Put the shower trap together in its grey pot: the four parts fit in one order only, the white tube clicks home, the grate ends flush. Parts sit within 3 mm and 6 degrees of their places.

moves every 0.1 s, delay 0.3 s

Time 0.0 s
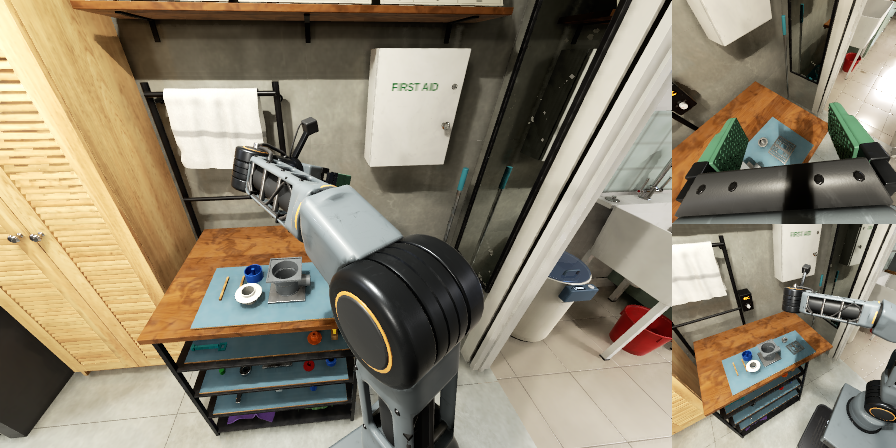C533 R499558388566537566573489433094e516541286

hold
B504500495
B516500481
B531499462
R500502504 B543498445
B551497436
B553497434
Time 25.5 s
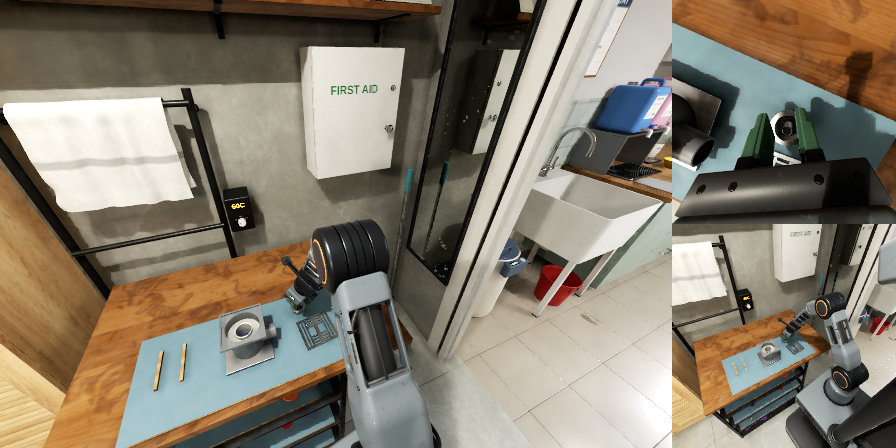C533 R467667391460587528557500582024e506559323

hold
hold
R500500500500500500476
hold
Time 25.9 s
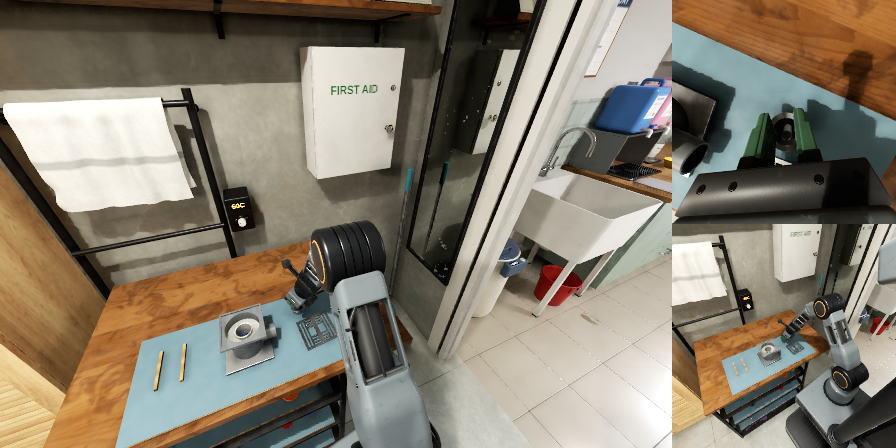C533 R467669391460587528557500582024e506561325

hold
hold
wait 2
R500494500
R500484500
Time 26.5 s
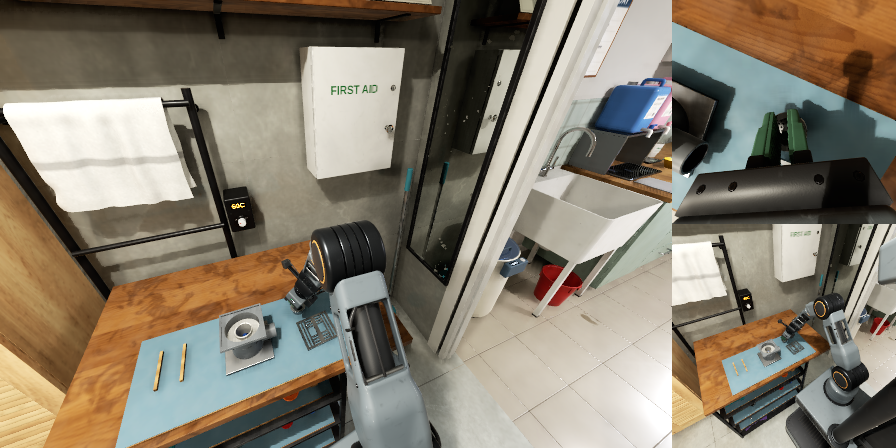C533 R467669391460587528557500582012e506561325

R498471498
R495461495
R490456490500499500500
R483455482500498500500
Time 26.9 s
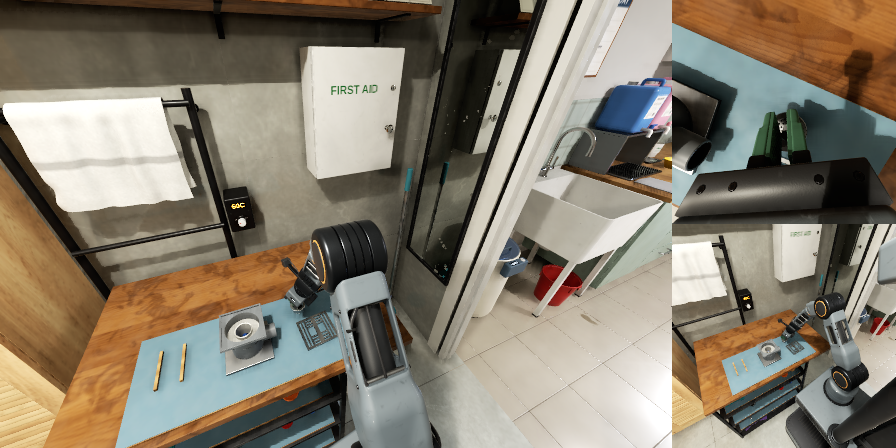C533 R467666391460587528557500582011e506559323

R475460475500497500500
R468467469500497500500
R464474465500497501500
R462479463499496501500
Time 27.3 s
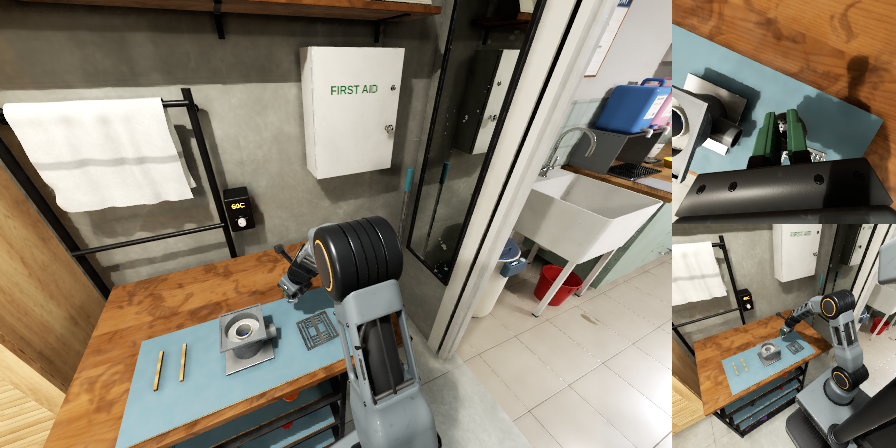C533 R463649386459587527556500583011e508551312

R463482463499496500500
R465485465499496500500
R470493470500497501500
R477505477500498501500
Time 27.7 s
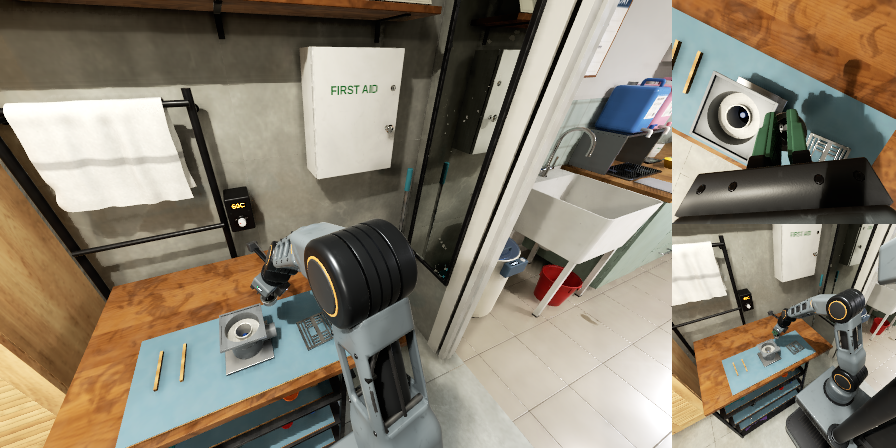C533 R449637373458587526552500585011e508546301

R485516486
R492520493500499500500
R497516497
R500509499
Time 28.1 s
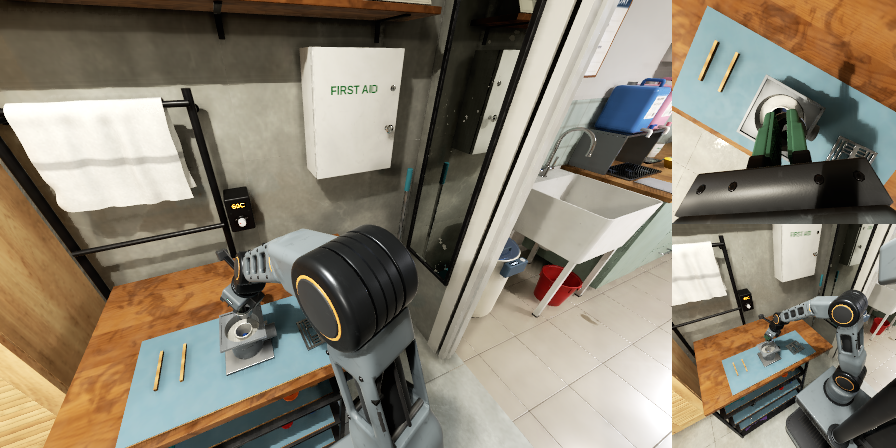C533 R436635360457587524548500588011e506545295

hold
hold
hold
R500508501
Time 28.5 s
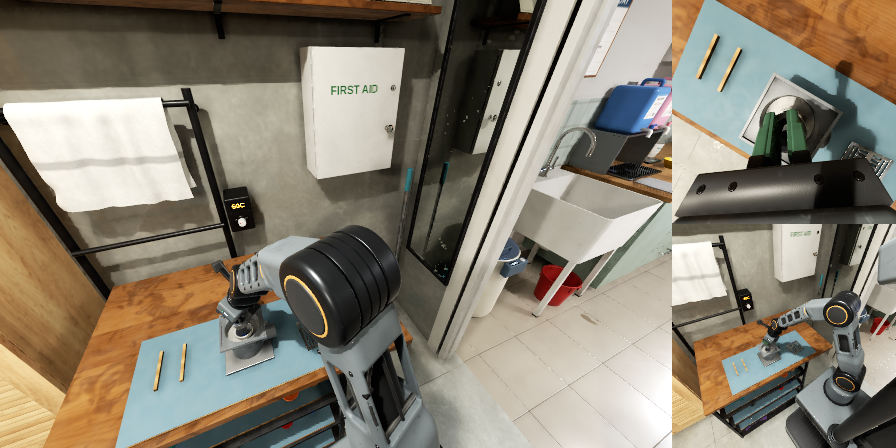C533 R434641358457587524547500588011e503546297

R499516501
R499519500
R500516500
R501514500
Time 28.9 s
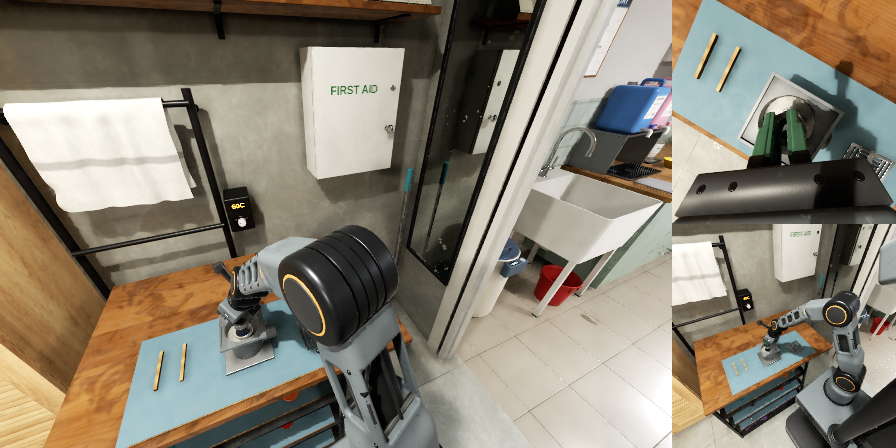C533 R434643358457587523547500588011e502546298

R501514500
R500514500
R500514501
R500508500
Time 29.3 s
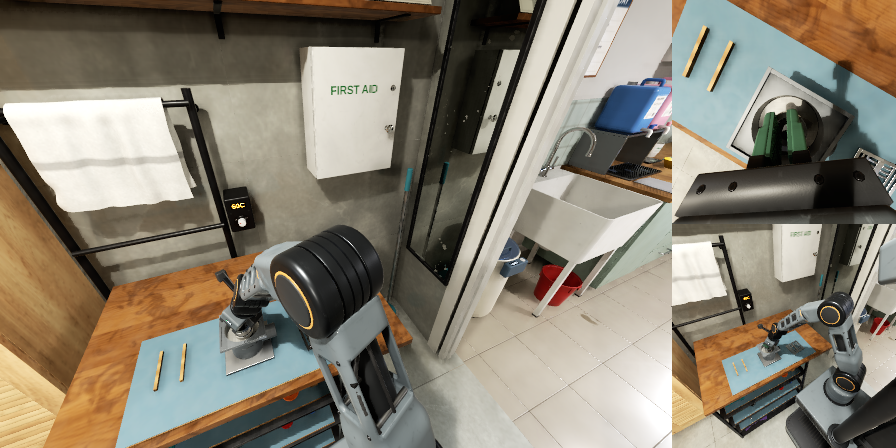C533 R434650358457587523547500588011e499548301

hold
hold
R500501500500500499515
R500501500500500499512
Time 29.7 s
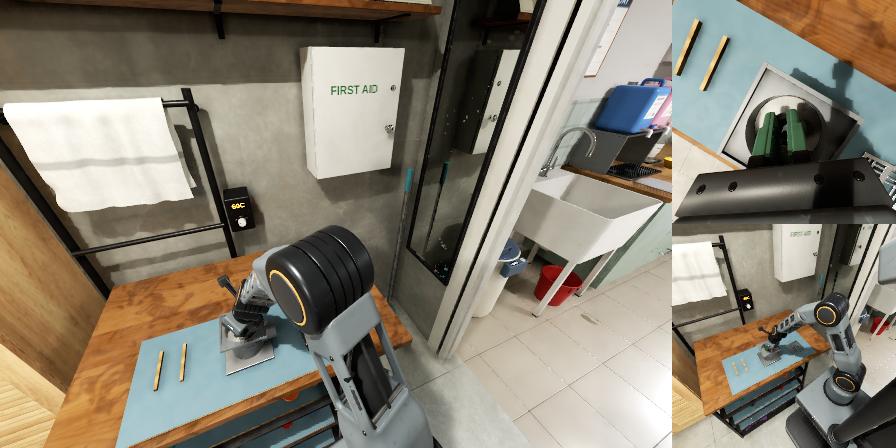C533 R434654358457587524548500588011e497550303

hold
hold
R500497500
R500487500
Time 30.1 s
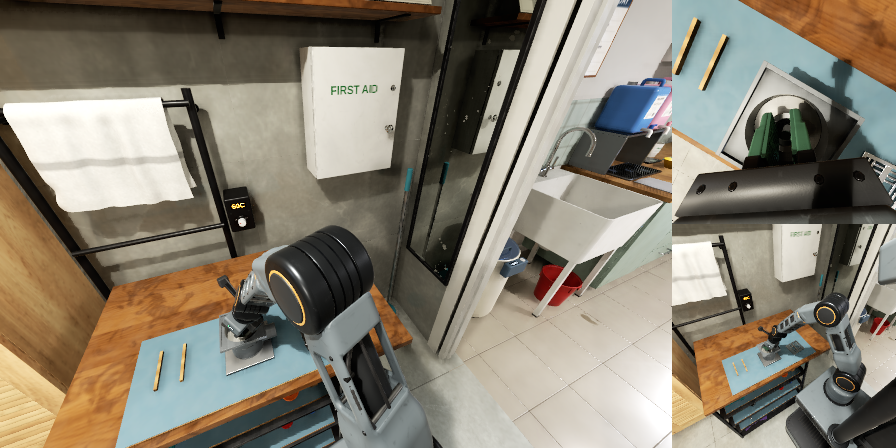C533 R434654358457587524548500588021e497550303

R501476500
R506466501499501500500
R513464503498504500500
R527478507498508498500
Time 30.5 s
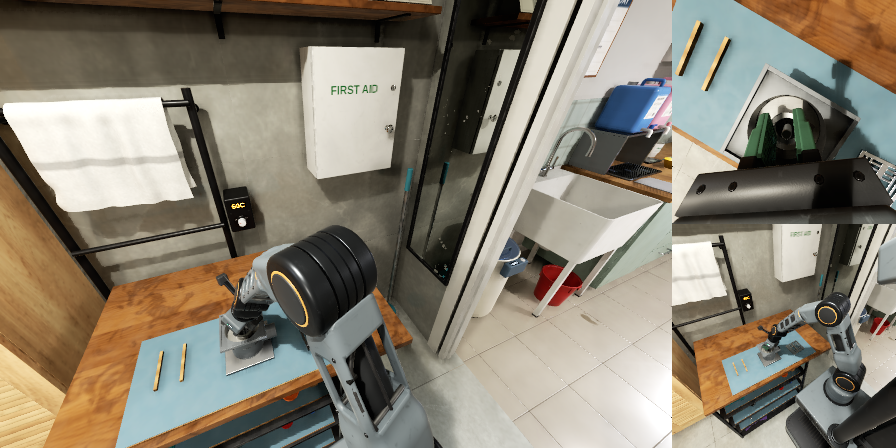C533 R434652358457587524548499588023e498549302

R540498509497511496500
R546514511496513496500
R546522511496513496500
R546527510497513496500
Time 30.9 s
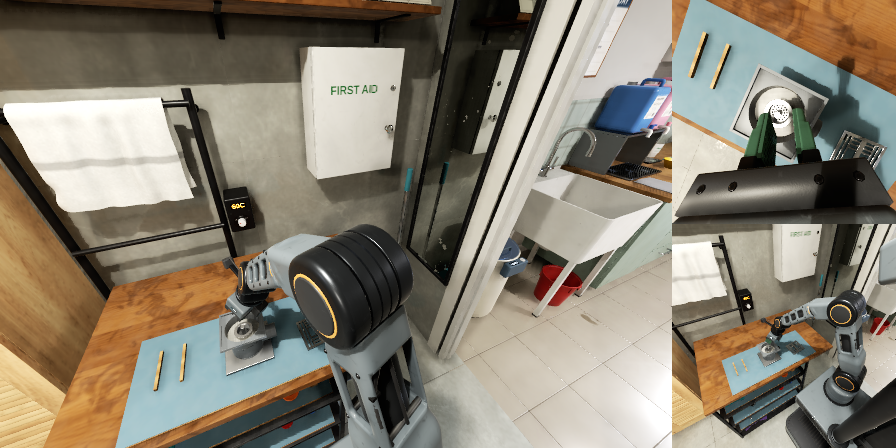C533 R442640360461589525554500584023e505545296

R546528510497513496500
R546528510497513496500
R545527510497513496500
R542525509497512497500
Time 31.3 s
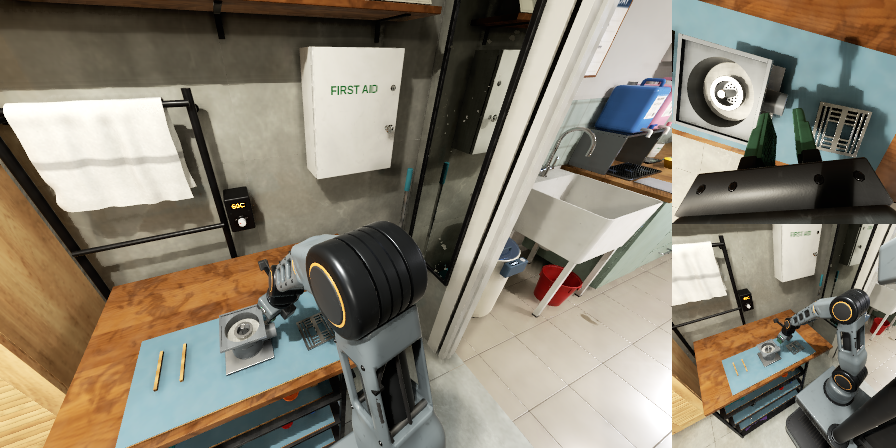C533 R461649364470592527569501572023e509545298

R538522508497511497500
R532518507497509497500
R524514505498507497500
R514508503
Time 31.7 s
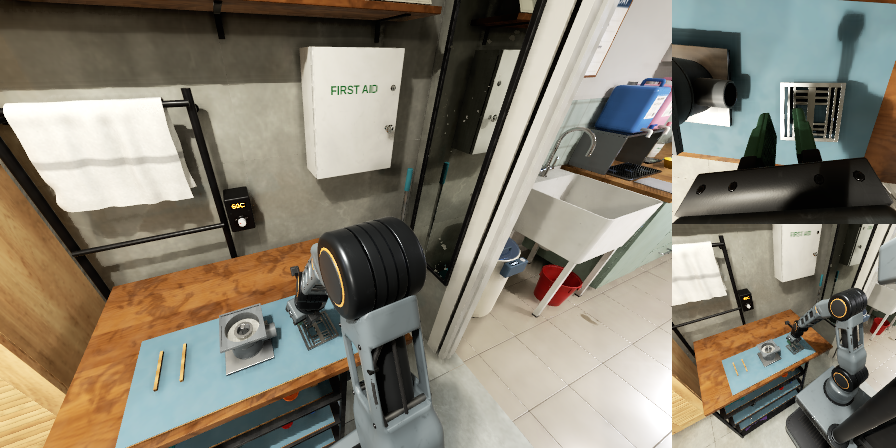C533 R479659368479594527581501559023e511547304

hold
R501501500
hold
hold
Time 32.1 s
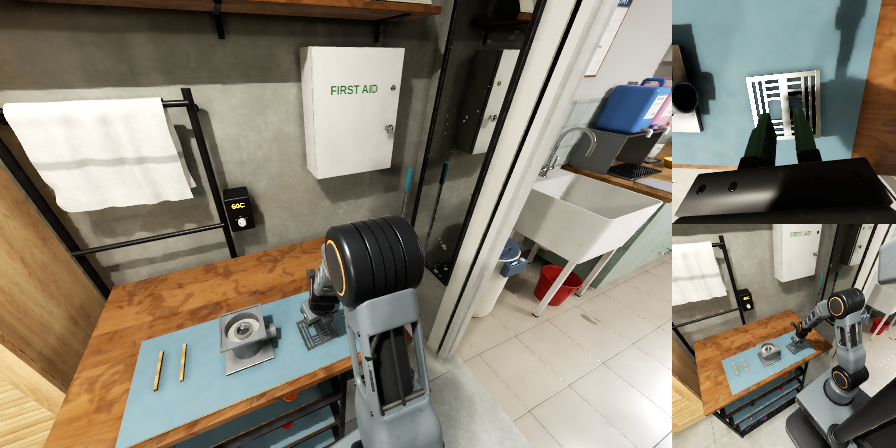C533 R487664370484595526585500552023e512548308

hold
R496511505
R493521509500501500500
R493524510
R496519506
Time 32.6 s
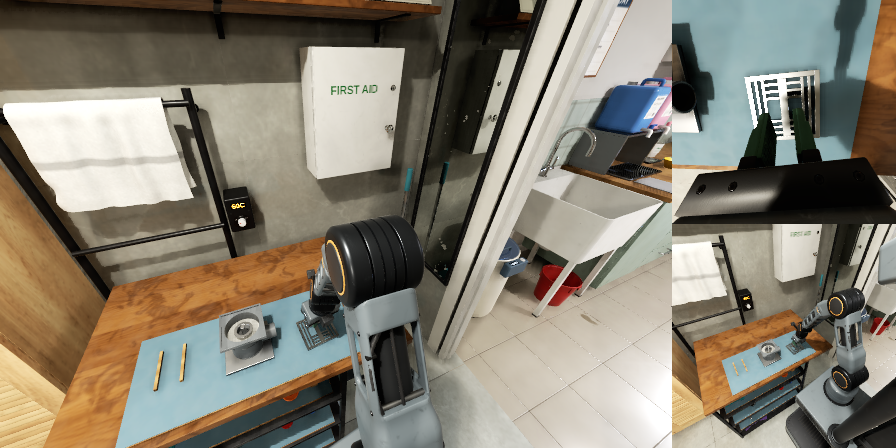C533 R487664370484595526585500552023e512548309

R499515503
R500513501
R500508501
R500504500
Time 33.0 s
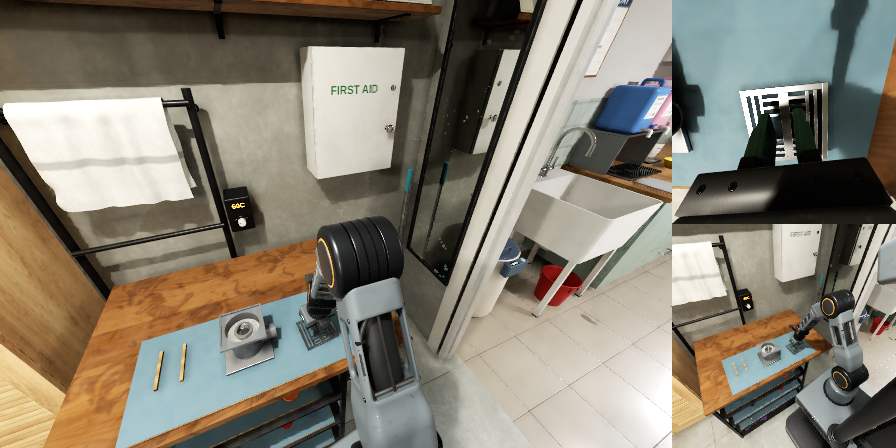C533 R485673373484595526586500552023e509554317

hold
hold
R500500500500500500477
hold
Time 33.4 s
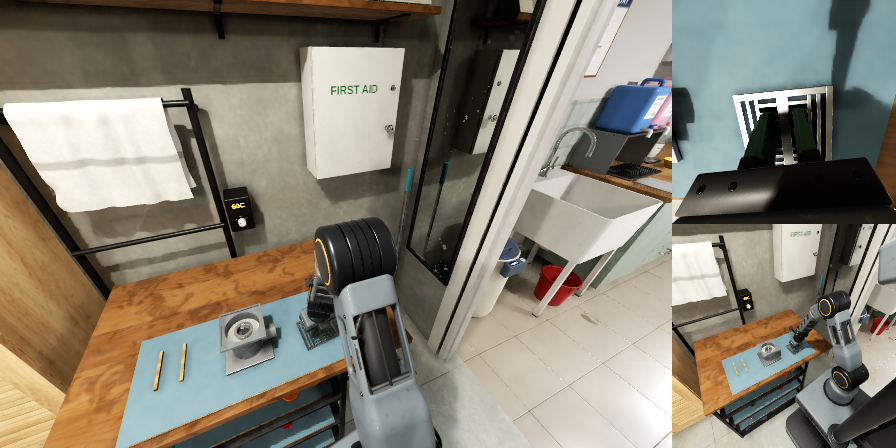C533 R485676374484595526586500552023e508556319

hold
hold
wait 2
R500499500
R500489500
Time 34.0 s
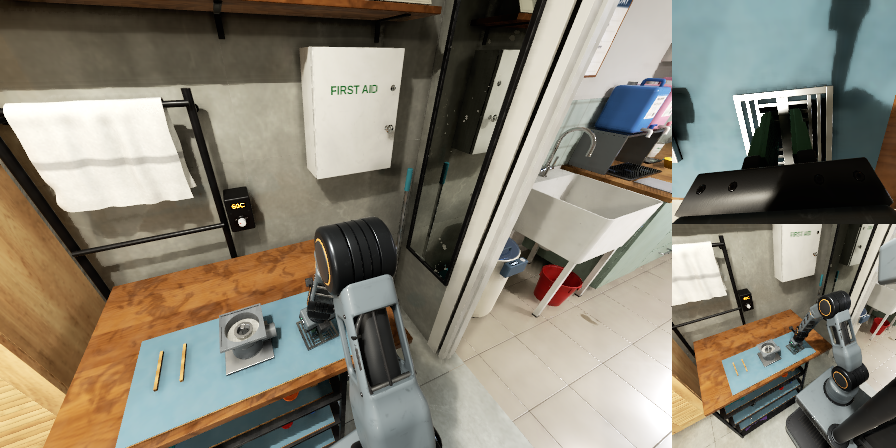C533 R485676374484595526586500552013e508556319

R499476500500499500500
R497462499500498500500
R494455497500495500500
R487453495500490500500
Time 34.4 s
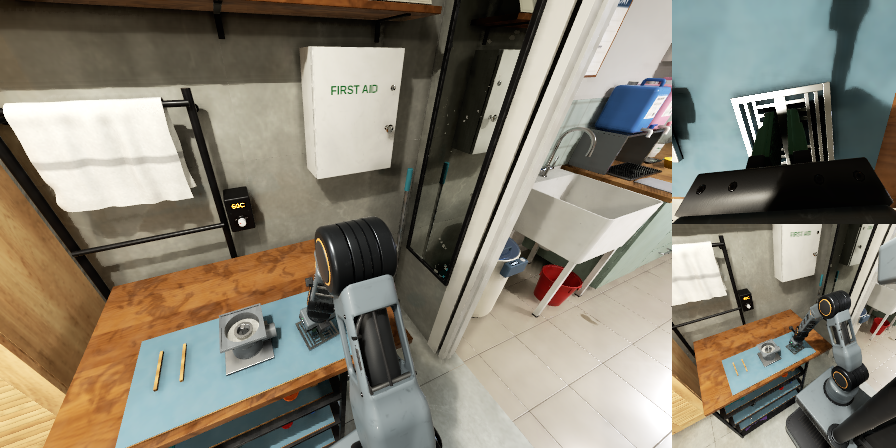C533 R485675373484595526586500552012e508555318

R480457493500485500500
R476469492500482500500
R474480492500480500500
R473487492500480500500
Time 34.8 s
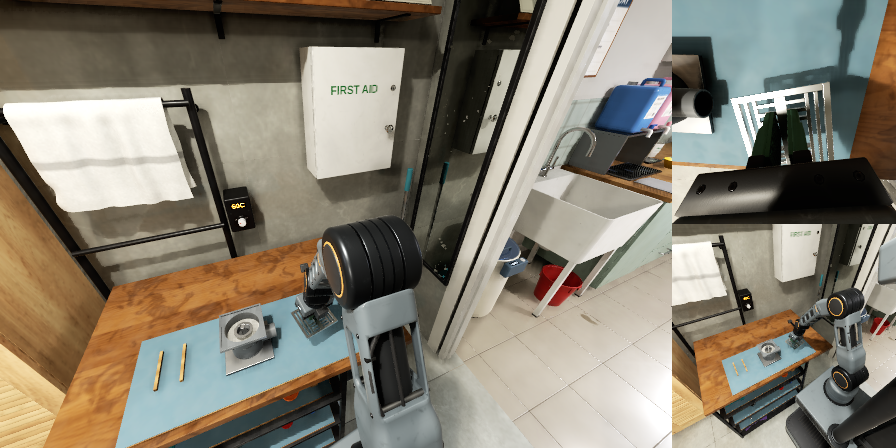C533 R482658373482595525581500558012e512547306

R474488492500480500500
R474488491500480500500
R474488491500480501500
R475489491500480500500
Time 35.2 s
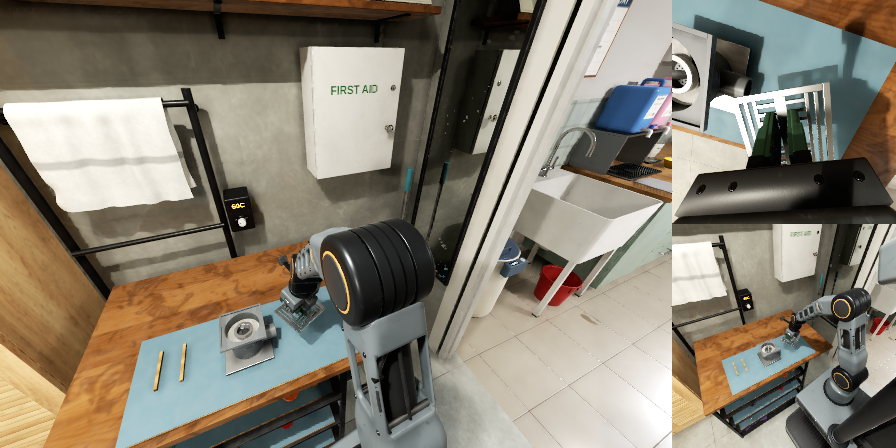C533 R472648369476595519563500578012e512545301

R475489491500480500500
R475489491499480500500
R475489491499480500500
R475489491500480500500
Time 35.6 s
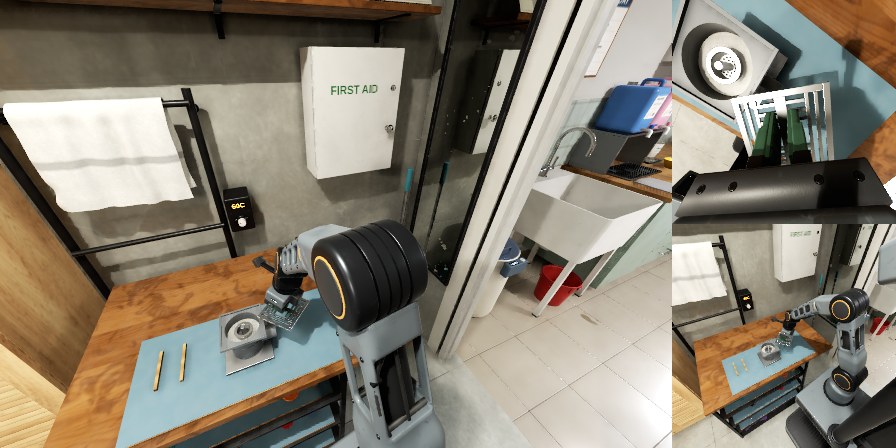C533 R461643365472595512538500593012e510545300

R475488491500480500500
R475488490500480500500
R475489491500481500500
R476491491500481501500
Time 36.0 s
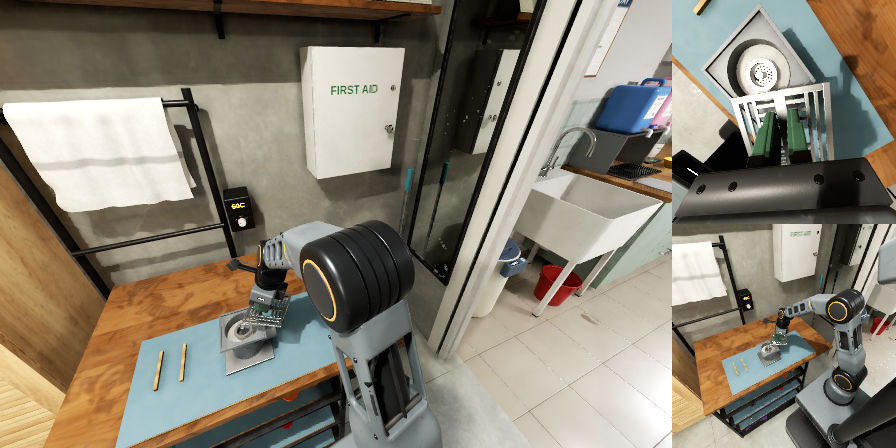C533 R451639362470595503509500600012e507546300

R478495492500482501500
R482505494500485500500
R485516495500488500500
R490525496500493500500
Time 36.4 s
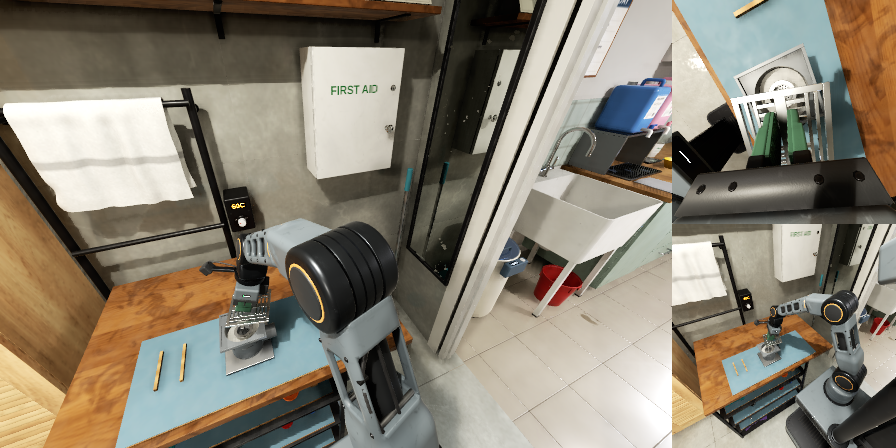C533 R440635358470595494481500598012e503548302

R495527498500496500500
R499526499
R500522500
R500513500
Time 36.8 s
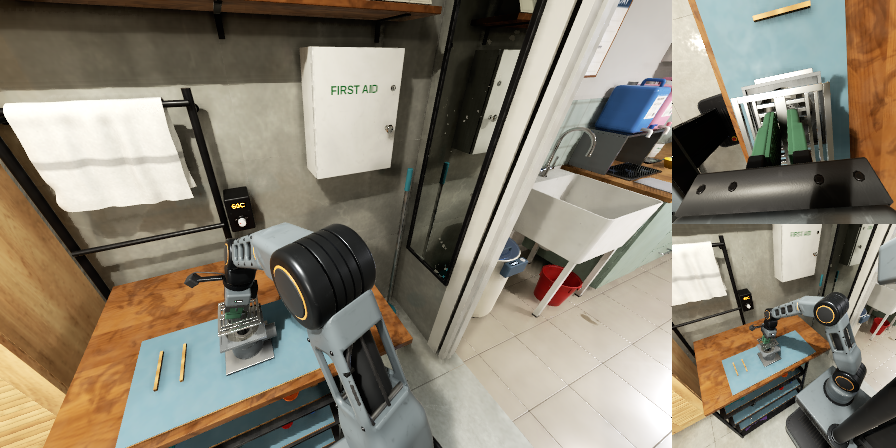C533 R434640355471595489464500593012e497551305

R500505500
hold
hold
hold
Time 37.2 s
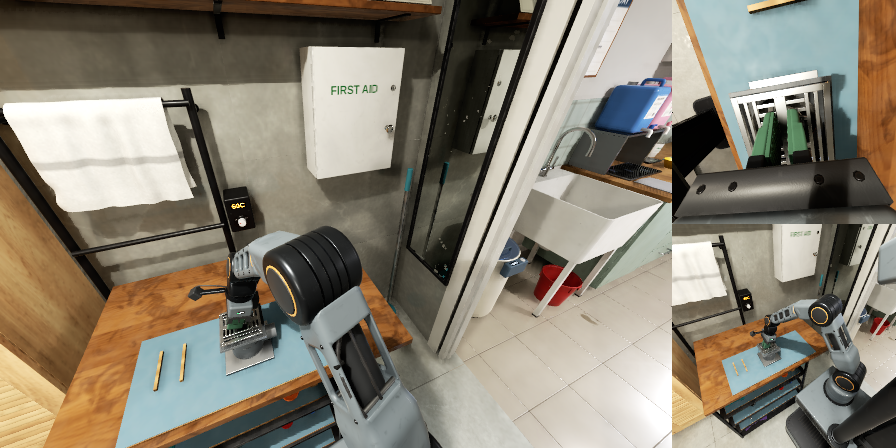C533 R433649355472595488462500593012e494554308

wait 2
R501500500
R501501500
R501503500500500501500
R500504500
R500504500
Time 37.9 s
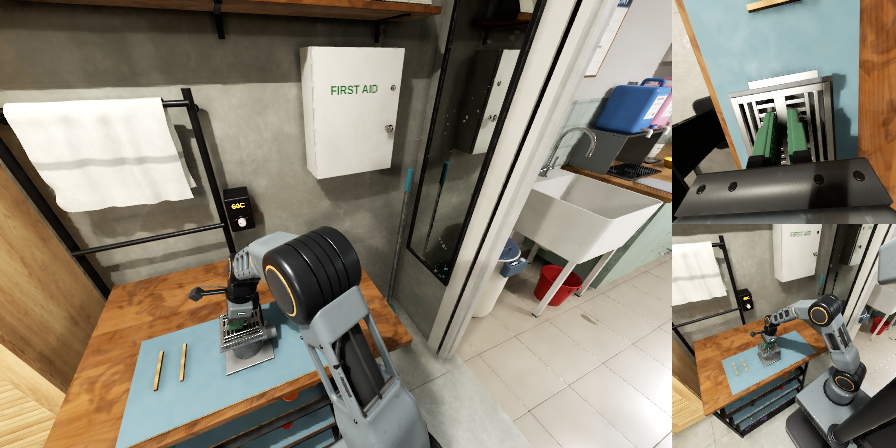C533 R433650355472595488462500593012e494554308

R500503500
R500502499
hold
hold
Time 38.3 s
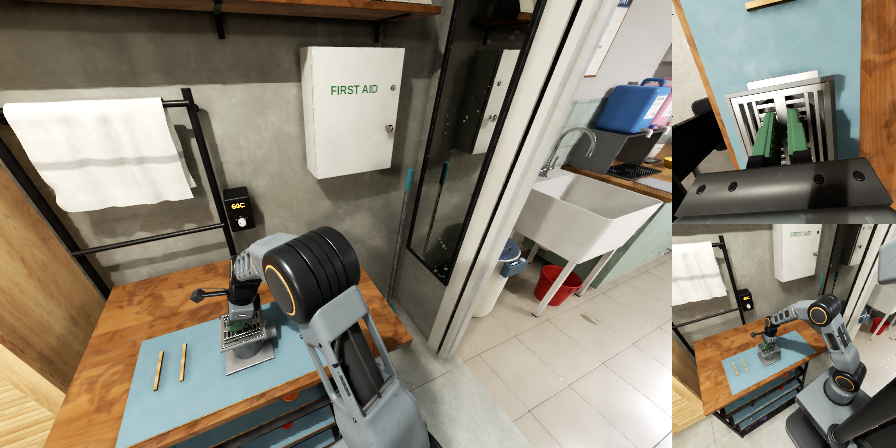C533 R433652355471595488462500593012e494554309

hold
R500501500500500500515
R500501500500500500511
hold
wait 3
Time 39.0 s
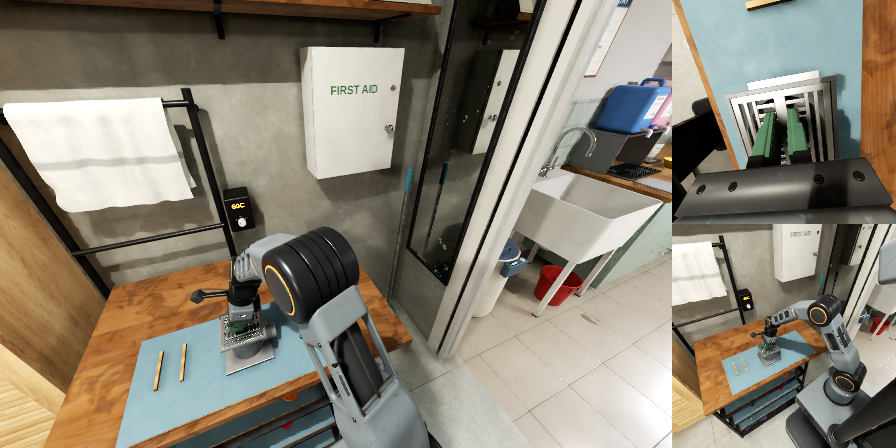C533 R433652355471595488462500593012e494555309

R501492500
R501479500
R505465498
R512456494
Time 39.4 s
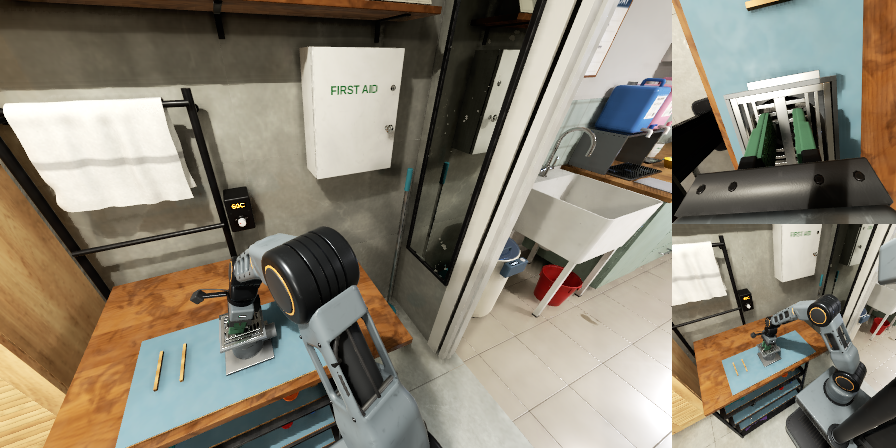C533 R433652355471595488462500593023e494555309

R520454491
R526457488
R526465487
R522473489
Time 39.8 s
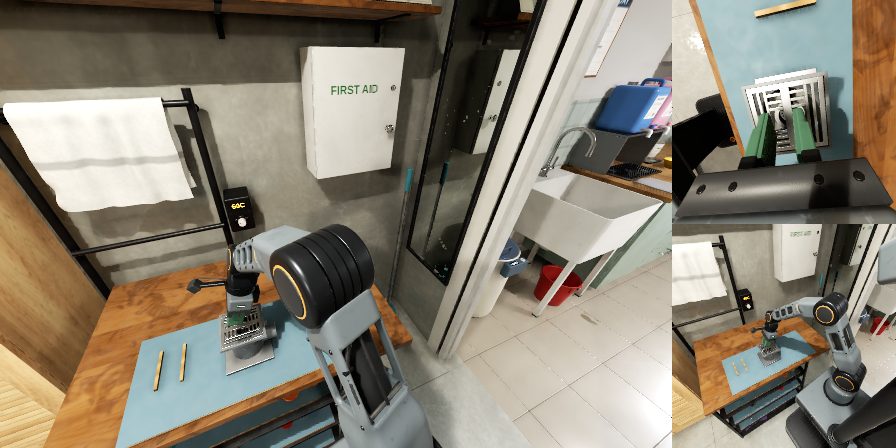C533 R436640354471595488462500593023e499550304

R515482493
R507492497
hold
hold
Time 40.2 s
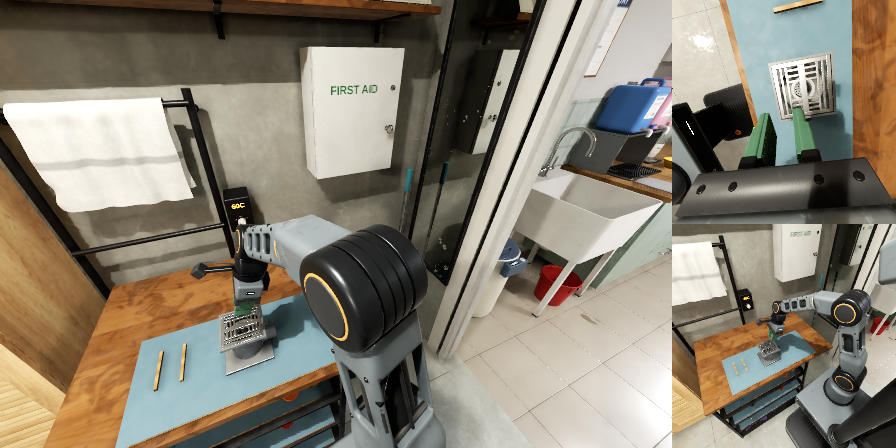C533 R445624349470595488462500593023e509544294

hold
hold
hold
hold
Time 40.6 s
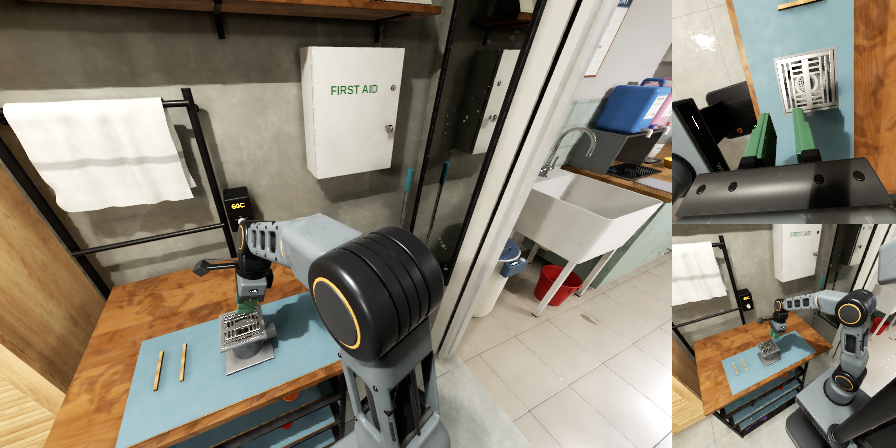C533 R447622348471595488462500593023e511543292

hold
hold
hold
hold
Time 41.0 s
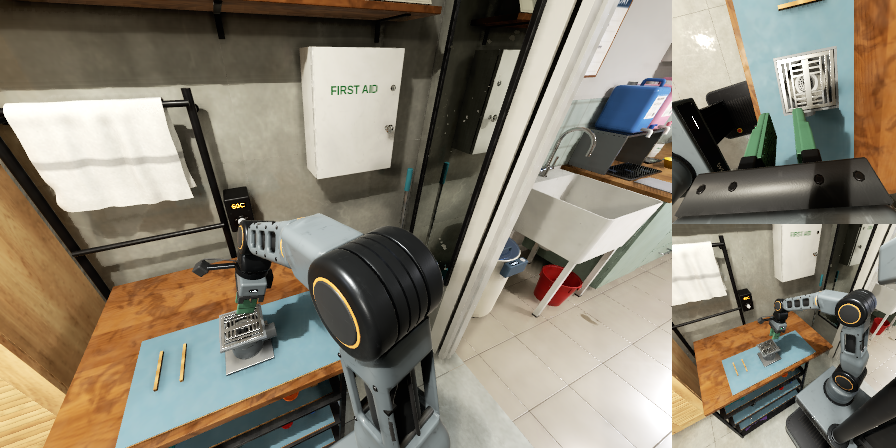C533 R447622348471595488462500593023e511543292

hold
hold
hold
hold
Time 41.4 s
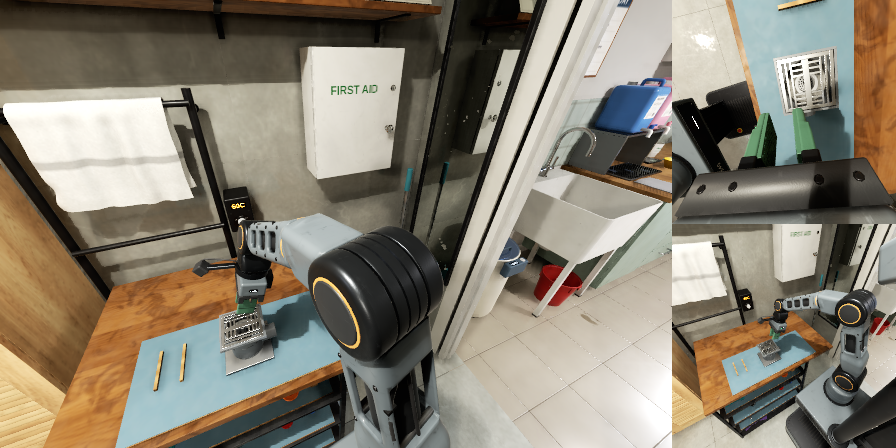C533 R447622348471595488462500593023e511543292

done
